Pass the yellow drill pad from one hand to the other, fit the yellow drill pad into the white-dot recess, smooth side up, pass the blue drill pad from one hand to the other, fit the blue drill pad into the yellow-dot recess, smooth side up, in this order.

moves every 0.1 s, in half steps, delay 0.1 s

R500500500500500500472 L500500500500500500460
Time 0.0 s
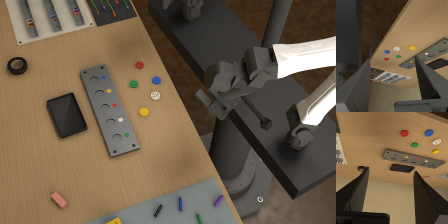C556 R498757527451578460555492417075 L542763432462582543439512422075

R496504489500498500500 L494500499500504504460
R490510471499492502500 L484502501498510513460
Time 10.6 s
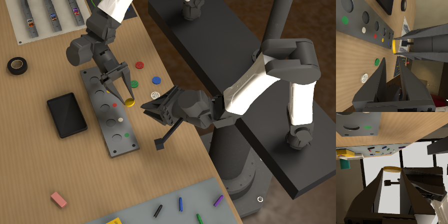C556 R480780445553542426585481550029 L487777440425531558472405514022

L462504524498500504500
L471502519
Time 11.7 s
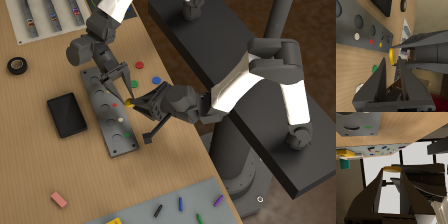C556 R480780445553542426585481550029 L480779445425531558472405515022

hold
hold
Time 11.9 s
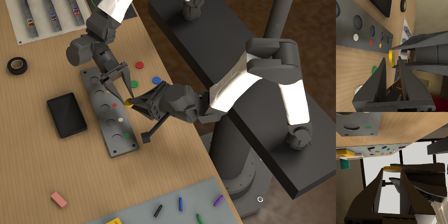C556 R480780445553542426585481550029 L480779445425531558472405515022

L492498503501498503485
hold
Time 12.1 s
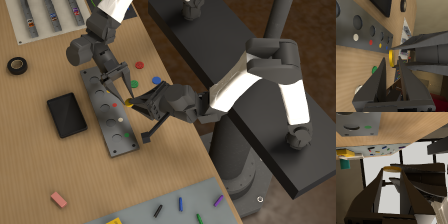C556 R480780445553542426585481550029 L480779445424531558472405515008

hold
L494494504501500503497
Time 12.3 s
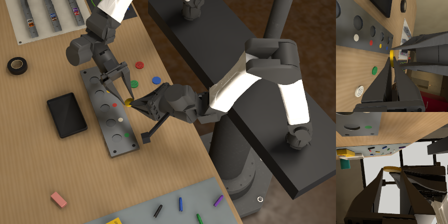C556 R480780445553542426585481550029 L480779445424531558472405515005

hold
hold
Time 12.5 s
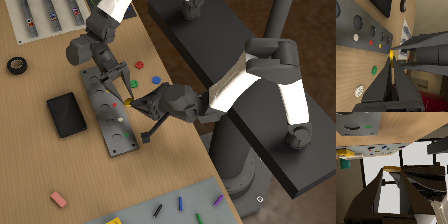C556 R480780445553542426585481550029 L480779445424531558472405515004

L494496504501500503508
hold
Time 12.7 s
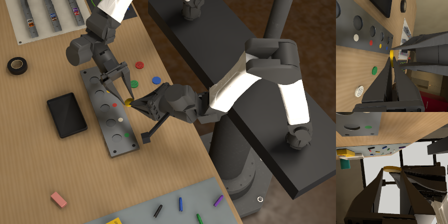C556 R480780445553542426585481550029 L480779445424531558472405515004

hold
hold
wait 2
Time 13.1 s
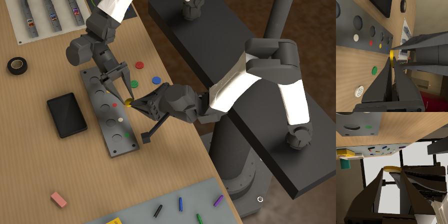C556 R480780445553542426585481550029 L480779445424531558472405515004

R499500497499498497518
hold
hold
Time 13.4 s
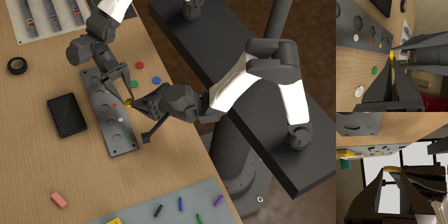C556 R480780445553542426584481550046 L480779445424531558472405515004

hold
R497498501498500499500
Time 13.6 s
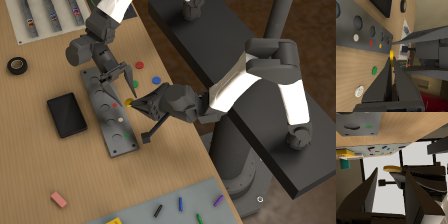C556 R480780445553542426585481550047 L480779445424531558472405515004

R496494505
R491486518497500501500 L495492502500498500500
R484476541499502502500 L494486499498496499500
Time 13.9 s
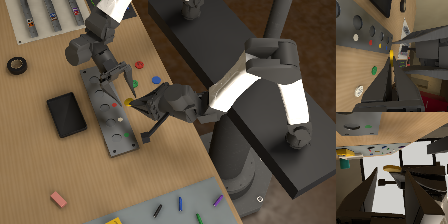C556 R479780446553542426584481550047 L479779445424531557472405515004

R489472568500510504500 L490484493495486493500
R504474591504518511500 L483484480489472486500
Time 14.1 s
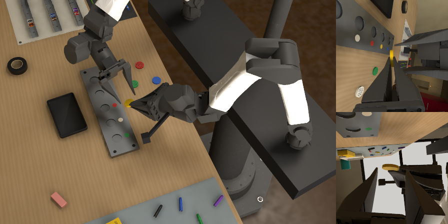C556 R477778451551543425586481548047 L479780445424534555469406515004

R531486611507528517500 L474492472482460478500
R554502622510536520500 L469510467476454471500
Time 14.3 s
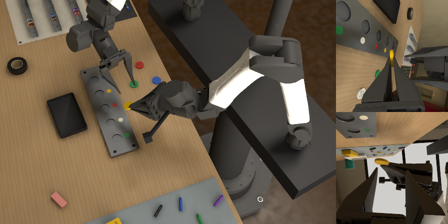C556 R479776460544546423589484542047 L478781442421542545461409516004

R568516629511540519500 L471522473478458472500
R576526635513542520500 L473526482485470481500
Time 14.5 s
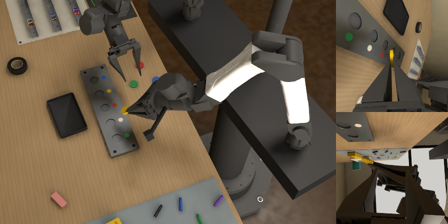C556 R485777470533550420594488531047 L476782439420552531450415516004

R579528634514542518500 L477528493492482489500
R581530631516542517500 L485526499496492494500
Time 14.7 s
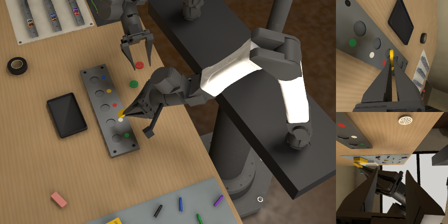C556 R492778482521555419598493520047 L473784438420555524447417515004

R572530613514536513500 L490516502
R555528587513528511500
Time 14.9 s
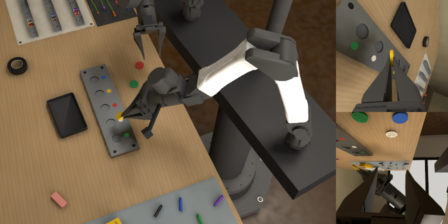C556 R499779492509558419600497508047 L473785438420556523446417515004

R537524556509518504500
hold
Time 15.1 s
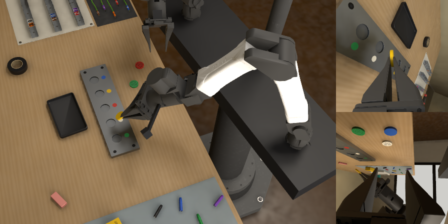C556 R502781498503561421600499502047 L472785438420556523446417515004

hold
R505504504
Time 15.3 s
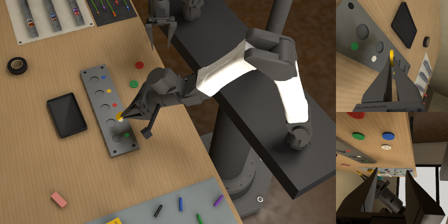C556 R503782499501561421600499501047 L472785438420556523446417515004

hold
hold
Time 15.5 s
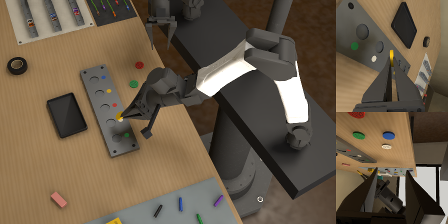C556 R503781499501561420600500501047 L472785438420556523446417515004

R506508505503500499500 L491506505499498502500
L485510508501498503500
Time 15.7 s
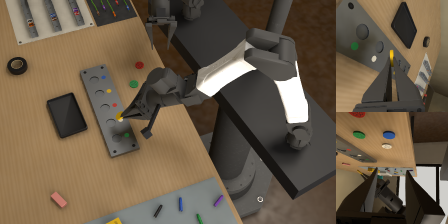C556 R503781499501561420600500501047 L472785438420556523446417515004

R505508504 L476522513502498505500
L470532516504498506500
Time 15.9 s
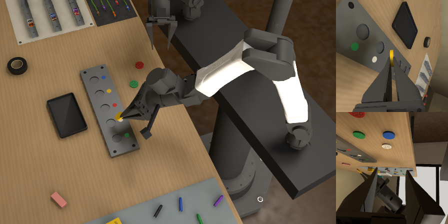C556 R503781499501561420600500501047 L471787439420556523447417515004

L464544518
L464550518504500506500
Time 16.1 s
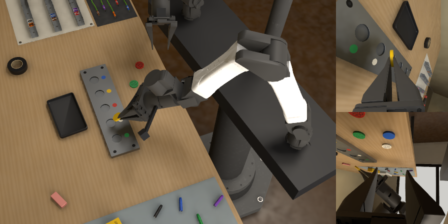C556 R503781499501561420600500501047 L469791440419555523447416514004

L466548515
L472542511
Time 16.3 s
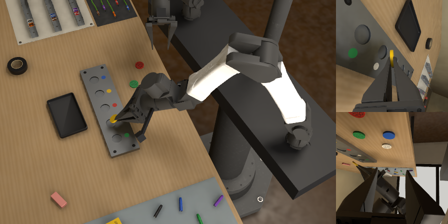C556 R503781499501561420600500501047 L466795441419553524448415514004

L480534510
L485526508
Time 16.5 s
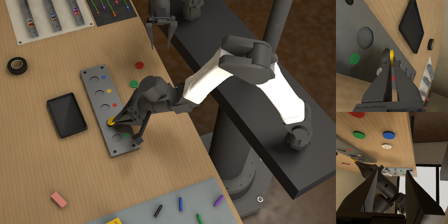C556 R503781499501561420600500501047 L465798442419553524449415514004

L488518505
L490512506502498501510
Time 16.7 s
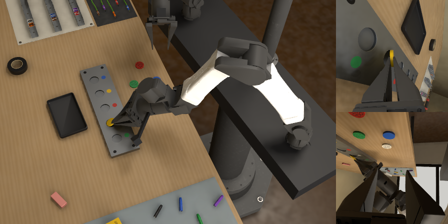C556 R503781499501561420600500501047 L464800442418553524449415514004

L493508505500498500505
hold
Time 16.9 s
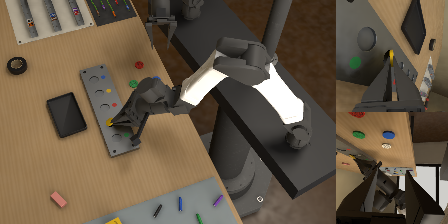C556 R503781499501561420600500501047 L464800442418553524449415513009

hold
L496506503
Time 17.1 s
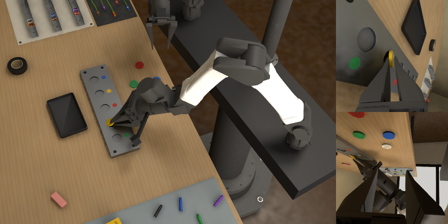C556 R503781499501561420600500501047 L464800442418553523449415513009

L501502503
L506498501502500501500
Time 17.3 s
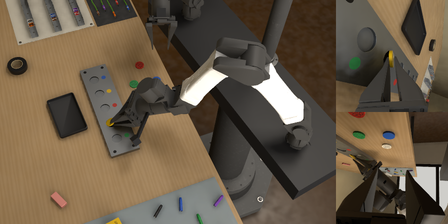C556 R503781499501561420600500501047 L464800442418553523449415513009

L511492501
L516488499501500503500
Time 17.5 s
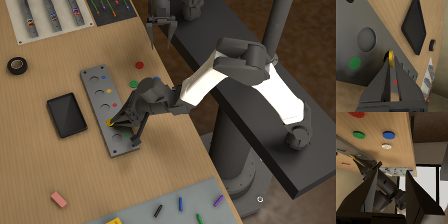C556 R503781499501561420600500501047 L464800442418553523449415513009

L518480495
L516474494
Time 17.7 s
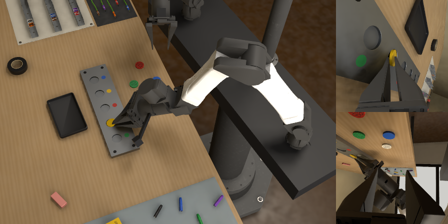C556 R503781499501561420600500501047 L466801441419553523448415513009

L512474499
L504480502
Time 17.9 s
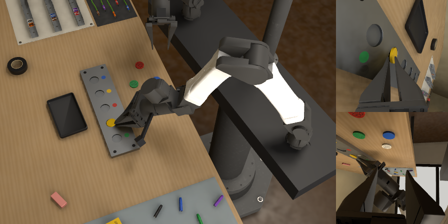C556 R503781499501561420600500501047 L467799441419553523449415513009

L492494503500500500500
L483502507
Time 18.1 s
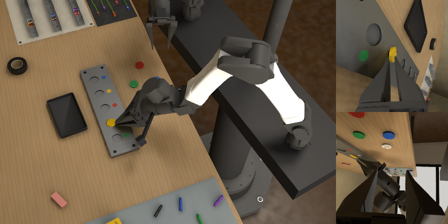C556 R503781499501561420600500501047 L467800441419553523448415514009

L476508508501500498500
L473514509
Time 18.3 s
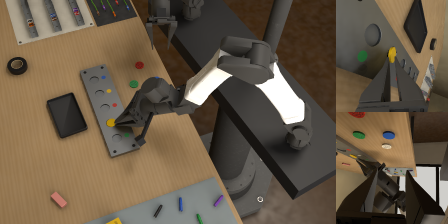C556 R503781499501561420600500501047 L466799442418553523449415513009

L482528509500500496500
L494538508500500491500
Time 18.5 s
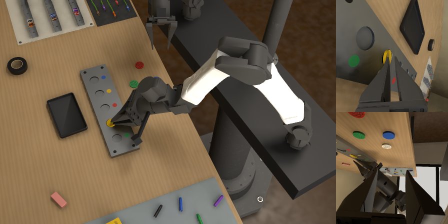C556 R503781499501561420600500501047 L463800442418553523449415513009

L504546506499500488500
L509546504498500486500
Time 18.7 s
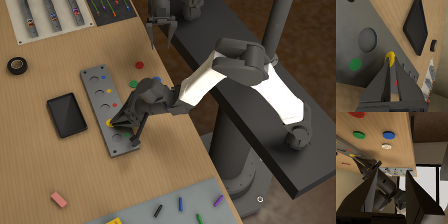C556 R503781499501561420600500501047 L463801443419554523448416513009

L514552503499500484500
L520556501
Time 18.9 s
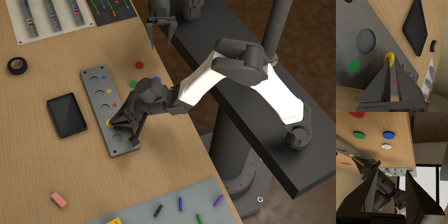C556 R503781499501561420600500501047 L462802443419554523448416513009

L521556502497500483500
hold
L522558500498500481500
